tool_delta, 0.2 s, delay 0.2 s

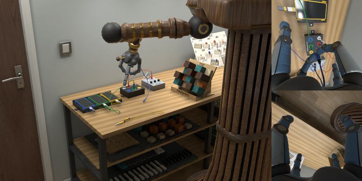R 884 654 2239, 0 100 0, -93 0 -38, 195, tips 0 -110 179, 109 0 179, 0 109 179, -109 0 179. L -55 770 2089, -17 95 24, -96 -21 16, 5, tips 0 12 162, 122 0 176, 0 -12 162, -112 0 178. Base. Camera 938, 0 39 92, 100 1 0

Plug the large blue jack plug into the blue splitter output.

R499500500500500500500t500500500i500500500m500500500r500500500 L513496542498500500495t500492494i506500496m499512491r499500500 B500500500
